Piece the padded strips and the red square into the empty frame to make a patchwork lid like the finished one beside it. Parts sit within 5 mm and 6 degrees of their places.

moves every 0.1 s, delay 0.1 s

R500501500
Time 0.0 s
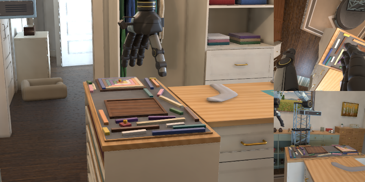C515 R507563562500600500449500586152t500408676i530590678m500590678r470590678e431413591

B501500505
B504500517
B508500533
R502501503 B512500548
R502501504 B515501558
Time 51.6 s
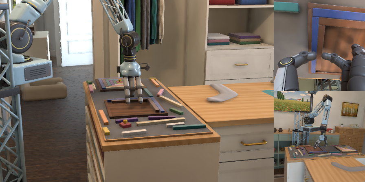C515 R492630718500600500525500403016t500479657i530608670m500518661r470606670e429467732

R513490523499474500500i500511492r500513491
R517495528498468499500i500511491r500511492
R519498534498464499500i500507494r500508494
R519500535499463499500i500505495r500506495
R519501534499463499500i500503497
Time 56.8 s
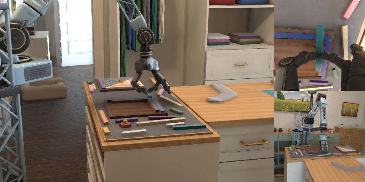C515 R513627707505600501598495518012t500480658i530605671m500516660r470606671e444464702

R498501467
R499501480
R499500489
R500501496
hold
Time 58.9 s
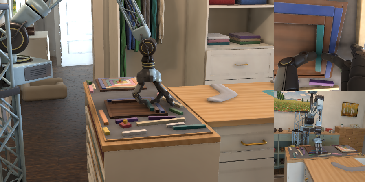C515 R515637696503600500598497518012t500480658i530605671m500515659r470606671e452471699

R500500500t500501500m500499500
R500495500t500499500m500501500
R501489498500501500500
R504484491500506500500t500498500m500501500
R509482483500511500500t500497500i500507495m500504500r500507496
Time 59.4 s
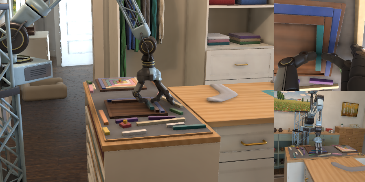C515 R515634695503600500599497516013t500480658i530605671m500516660r470606671e450469698

R516485471500518501500i500513491m500504500r500513491
R522489461500525501500i500515489r500514490
R527494451500531501500i500512491r500511491
R530497446500534501500i500508494r500508494
R531500443500536501500i500505496r500505496
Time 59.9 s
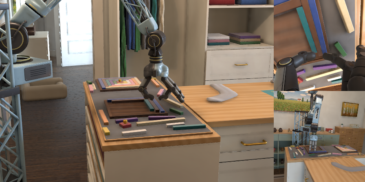C515 R524627679502600499598498480020t500477658i530619661m500520660r470619661e452470695

R531501442500536500500m500501500
R531501442500536500500r500501499
R531501442500536500500i500503497
R532502443500536500500
R531502444500535500500r500502498
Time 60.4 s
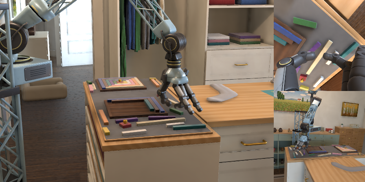C515 R540627649500600500565500424021t500477658i530621660m500521660r470623658e464482688

R526501452500530499500
R520501462500524499500
R513500475500516499500
R508501485499509499500
R503501494
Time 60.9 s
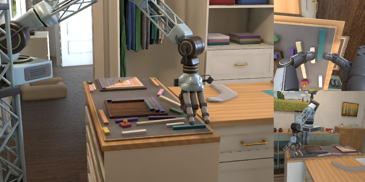C515 R553627625499600501519501402021t500477658i530622659m500521660r470622659e474496679

hold
R500501500500500500500
hold
R500501500
hold
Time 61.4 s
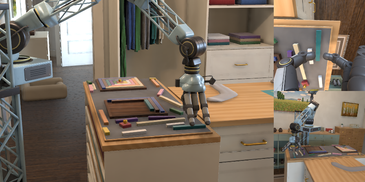C515 R554627624500600500517500402021t500477658i530622659m500521660r470622659e474496679

hold
hold
R500511501
R499521502
R499527502
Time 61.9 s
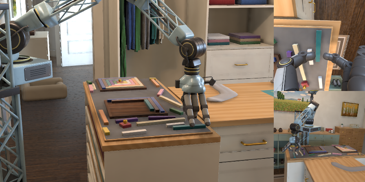C515 R554631625500600500517500402021t500477658i530622659m500521660r470622659e475498679

R499526502e506512502
R499520501
R500513501
R500507500
hold
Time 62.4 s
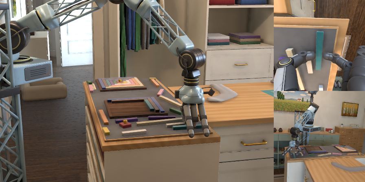C515 R554639625500600500517500402021t500477658i530622659m500521660r470622659e477503679

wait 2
Rt500504500i500502498m500497500
Rt500505500m500495500
Rt500505500
Rt500504500m500495500
Rt500499500m500499500
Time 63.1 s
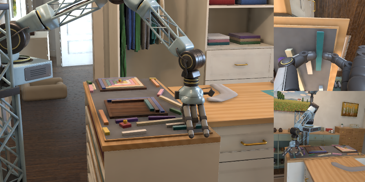C515 R554640625500600500517500402014t500480658i530621660m500517660r470622659e477503679

Rt500500498i500501499m500497498r500500499
R500499500t500501498i500498502r500497502
R500495500t500503498i500496503m500496498r500495504
R500490500i500496503r500497503
R499485500i500496503r500499501
R497482504t500502499i500494504
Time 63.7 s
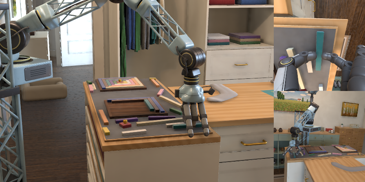C515 R554636625500600500517500402013t500480657i530617664m500516659r470614666e476501679

R492481511i500494504
R485483521i500495504
R477487530i500495503r500499501
R471492539
R466496545i500500499
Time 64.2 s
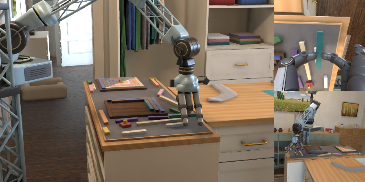C515 R546628635500600500517500402012t500480657i530609669m500516659r470614666e468489688

R463499549i500498501
R462500550
R462500551
R462500550e472478532
R462501550
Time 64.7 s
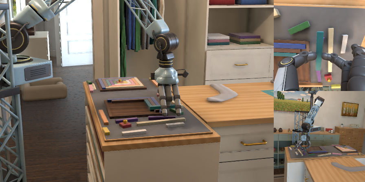C515 R527627661501600500517500402012t500480657i530606670m500516659r470614666e455476703

R462501550
R462501550
R462501549
R462501550
R463501550
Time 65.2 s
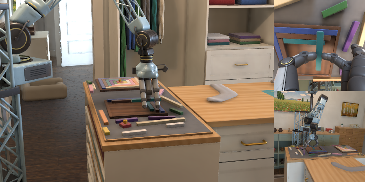C515 R507627687500600500517500402012t500480657i530606671m500516659r470614666e440467717

R466501545
R472501537
R480501526
R487501517
R494501509
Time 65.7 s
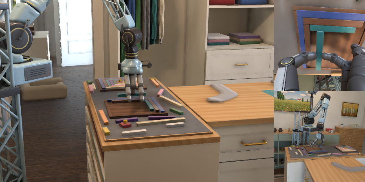C515 R492627706500600500517500402012t500480657i530606671m500516659r470614666e430463725

R498501503
hold
hold
hold
hold
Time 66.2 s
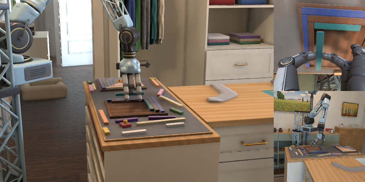C515 R491627708500600500517500402012t500480657i530606671m500516659r470614666e429463725

R499508501
R499514503
R499518503
R499517503
R500515501
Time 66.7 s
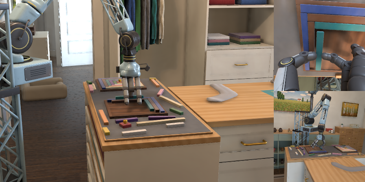C515 R491633709500600500517500402012t500480657i530606671m500516659r470614666e433467726

R501513501
R503509503
R504504506
R503502506
R501503503
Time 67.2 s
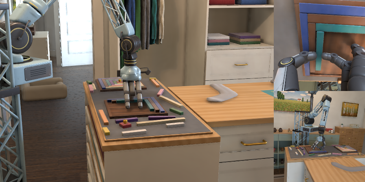C515 R492636710500600500517500402012t500480657i530606671m500516659r470614666e436469727

R500503500
hold
hold
hold
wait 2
R500502500
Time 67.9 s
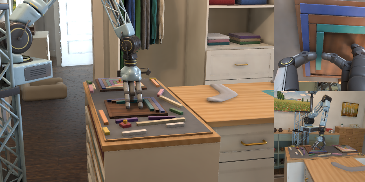C515 R492637711500600500517500402012t500481657i530606671m500516660r470614666e436469727

hold
hold
Rt500501500i500499500m500497499
R500500499i500499500m500499500
R500495499t500499500i500501500m500501500
R500489499i500501500
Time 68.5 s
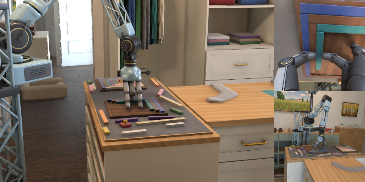C515 R492637710500600500517500402012t500481658i530605671m500516660r470614666e436469727

R504484493t500498500m500502500
R509483483499501500500i500507495m500503500r500505496
R516486471498502500500i500512491r500508494
R522489462498503500500i500514490
R527494454498503500500i500512491r500507494
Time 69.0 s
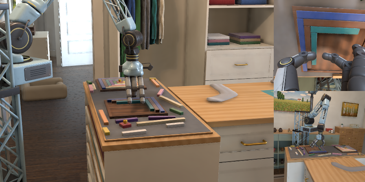C515 R497629702500600499516499401017t500479657i530614665m500519660r470619662e435466724

R530498448498503499500
R530500445498503499500i500504497r500505496
R530501444498503500500i500502498
R531501444498503500500
R530502447497503499500e522515484
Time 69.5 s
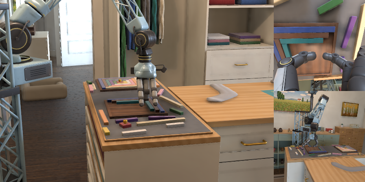C515 R512627674500600496510496401018t500479657i530623658m500520660r470624658e448472712

R526501454497503499500i500503497
R520501464
R514501476499502499500
R508501486i500504496
R503500495
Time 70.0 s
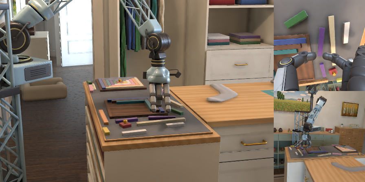C515 R523627655500600493506493400018t500479657i530622660m500520660r470624657e456478706

hold
R500501500i500504496
hold
hold
R501511500
R502521500499501500500
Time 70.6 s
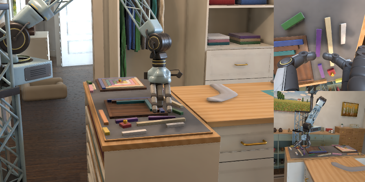C515 R524627654501600493506493400018t500479657i530622659m500520660r470625657e457479706

R502527499
R502526500500501500500
R500520499
R500513500
R500507501
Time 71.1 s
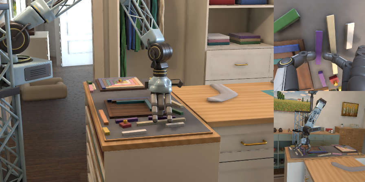C515 R525639654500600492504492400018t500479657i530622659m500520660r470625657e462486705

hold
Rt500499501
hold
Rt500501501i500503497m500499500
Rt500504501m500495500
hold
